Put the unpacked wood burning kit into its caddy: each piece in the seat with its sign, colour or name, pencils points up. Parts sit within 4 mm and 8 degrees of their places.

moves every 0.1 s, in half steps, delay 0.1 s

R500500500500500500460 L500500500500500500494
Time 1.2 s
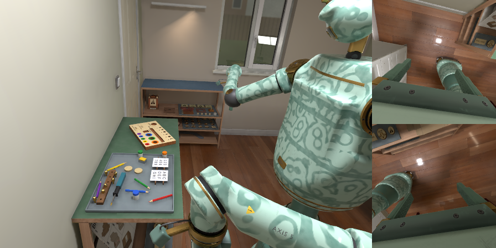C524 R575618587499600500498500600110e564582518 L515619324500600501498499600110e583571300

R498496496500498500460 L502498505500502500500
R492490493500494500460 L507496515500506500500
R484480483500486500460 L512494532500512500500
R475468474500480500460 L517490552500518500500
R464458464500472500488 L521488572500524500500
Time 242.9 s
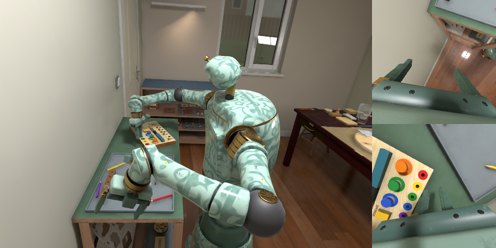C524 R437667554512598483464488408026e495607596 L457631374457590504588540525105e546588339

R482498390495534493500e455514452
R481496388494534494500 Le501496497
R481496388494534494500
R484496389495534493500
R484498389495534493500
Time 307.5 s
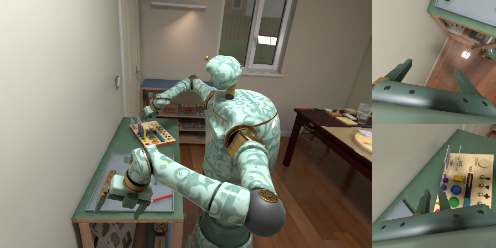C524 R441642571442574534558508581020e517588609 L457631374457590505588540525105e546588339

R504512456497518499500e437468465
R508516432496530499500
R509518416493538498500
R512520415491538499500e398472411
R516520418493536498500
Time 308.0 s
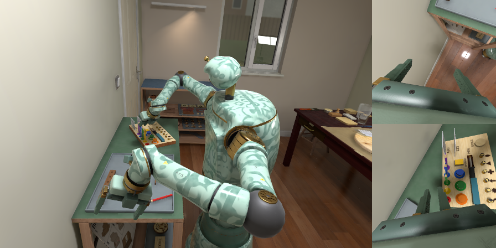C524 R442646555453576544577511563020e497580596 L457632374457590504588540525105e546588339

R516520418493536498500
R517522416491538499500
R517520417491538499500
R520520419493536498500e453510410
R522520418493536498500e461512414
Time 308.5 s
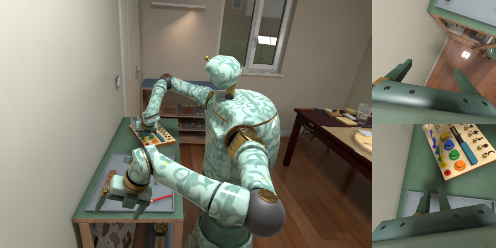C524 R447651532472580553594513531020e476580571 L457632374458590504588540525105e546588339

R522520418491536499500
R523520420491536499500
R527520420493538498500
R528520418493538498500
R528520418491536499500
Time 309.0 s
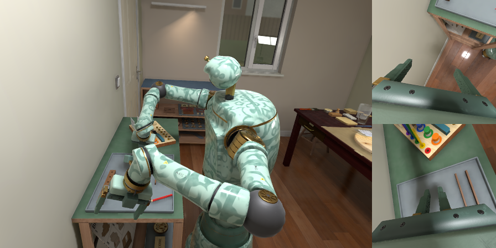C524 R453657510493583555599512495020e468586549 L457631374457590504588540525105e546588339

R531520419492536501500
R531520421492536501500
R533520418491536499500
R535520418493538498500
R535518418493538498500
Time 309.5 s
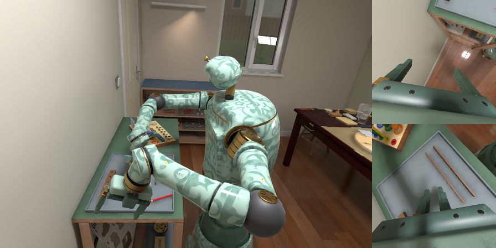C524 R462663487512587548591510460020e467597531 L457631374457590504588540525105e546588339

R537518419491536499500
R537520419492536501500
R537520419492536501500
R537520419491536499500
R537520419491536499500
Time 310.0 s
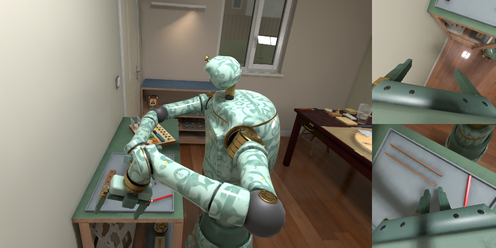C524 R473669461530589534569505427020e472610512 L457631374457590504588540525105e546588339

R537520423492536501500
R530522436494532500500
R522522450494524500500
R514518467496516501500
R507514485496510501500
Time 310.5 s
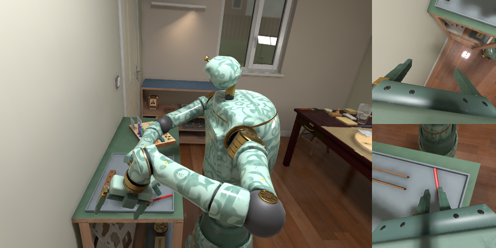C524 R480674446537590521548501412020e477617504 L457631374457590505588540525105e546588339

R502508495
R500504500
R500500500500500500500
hold
hold
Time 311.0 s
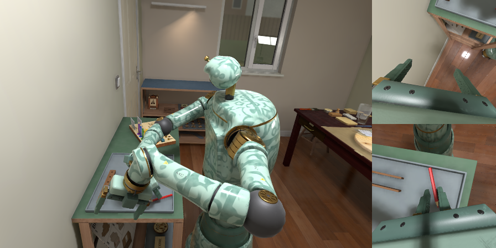C524 R480676444538591519546500411020e478620503 L457631374457590505588540525105e546588339

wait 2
R498506501
R498512501
R500516500500502500500
R500518500
R500516500
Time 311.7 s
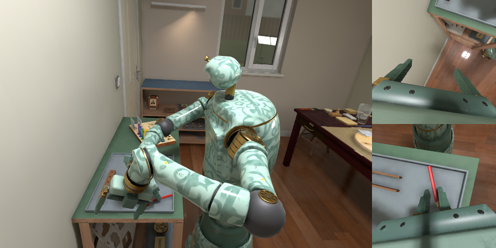C524 R480679445538591519545500411020e479621503 L457631374457590505588540525105e546588339

R503510501
hold
R500500500
hold
R500498500500500500488
hold
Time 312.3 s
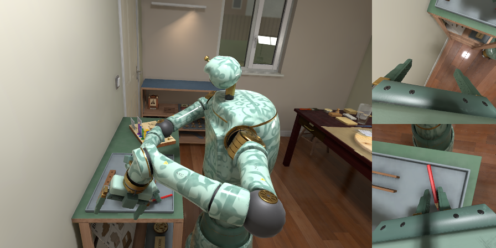C524 R480681444538591519545500411020e480622503 L457631374457590505588540525105e546588339

hold
hold
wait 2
R501490502
R501480502499500503500
R497468510494498506500
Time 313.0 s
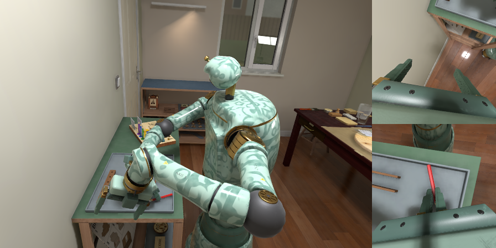C524 R480679445538591519545500411009e479622503 L457632374457590505588540525105e546588339

R491458522489496510500e475494549
R478458550483492517500e468500583
R466466578478490523500e467502616
R462474592477490525500e476504631
R461480594475490526500
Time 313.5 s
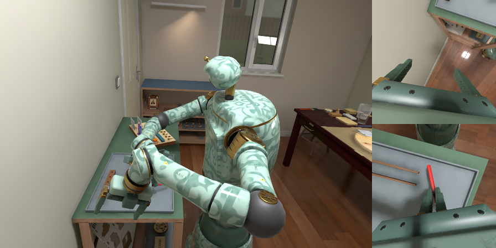C524 R474669458522597506551494414009e472620522 L457632374457590505588540525105e546588339

R464484596475490526500
R464484596477490525500
R464482597477490525500
R466482597475488526500
R470482595475488526500
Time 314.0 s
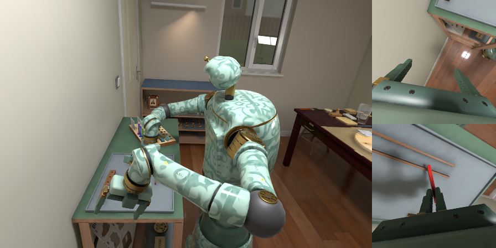C524 R464664484497599483561489422009e475621560 L457632374457590505588540525105e546588339

R471480597476490528500e583506626
R473480597476490528500
R475480598475490526500
R478480599475490526500
R480480598475490526500
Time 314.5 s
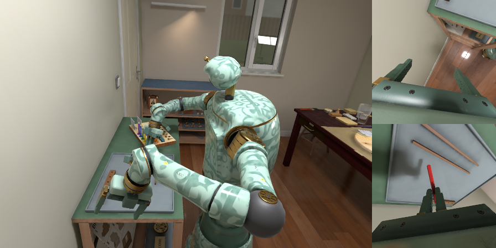C524 R456659511475588459572488431009e499621594 L457631374457590505588540525105e546588339

R482480598475490526500
R483478597475490526500
R486480588476492523500
R488482579479492520500
R489486572481492519500
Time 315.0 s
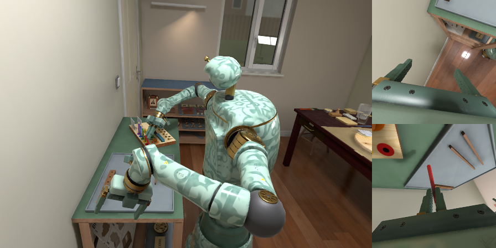C524 R452654536462569439580492441009e527600612 L457631374457590505588540525105e546588339

R491492571481494519500
R493500570481494519500
R492508562483494519500
R494522549483494519500
R496530531486494515500
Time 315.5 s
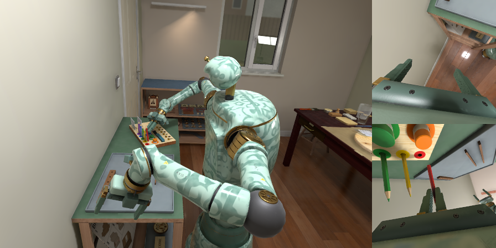C524 R450655556455548425585498447009e535592614 L457631374457590505588540525105e546588339

R496526514491496512500
R499518503494498508500
hold
hold
R502498499
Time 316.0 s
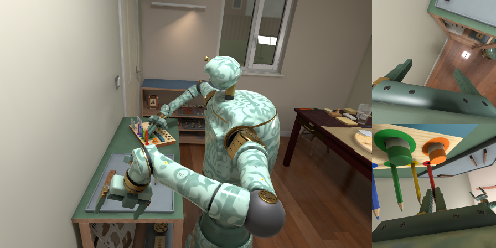C524 R449659558453542422586501449009e533595614 L457631374457590505588540525105e546588339

hold
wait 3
R500502500499500498500
R501504502
R501506502
R500508500
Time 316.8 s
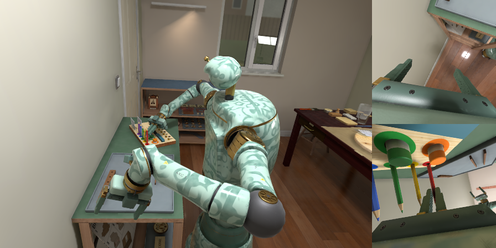C524 R449660559454542422586500449009e533596614 L457631374457590505588540525105e546588339

R500508500
R502506499
hold
hold
R500500500
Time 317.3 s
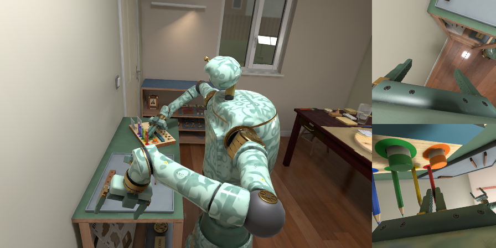C524 R449661558454542422586500449009e532596614 L457631374457590505588540525105e546588339

hold
hold
hold
hold
R502506499
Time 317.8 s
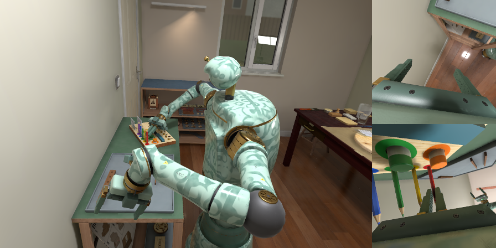C524 R449661558454542422586500449009e532596614 L457631374457590505588540525105e546588339

R502512499
R500514500
R500512500500498500508
hold
R501502502
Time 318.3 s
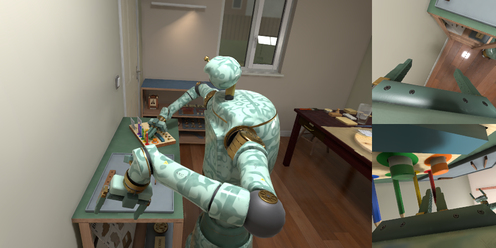C524 R449664558454542422586500449017e531598613 L457631374457590505588540525105e546588339

hold
hold
hold
hold
hold
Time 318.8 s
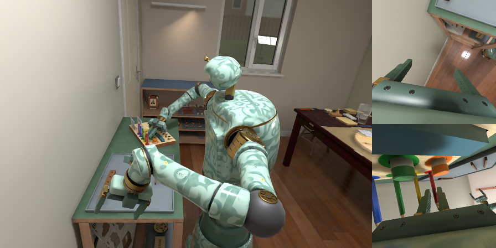C524 R449664559454542422586500449017e531598613 L457631374457590505588540525105e546588339

hold
hold
hold
hold
hold
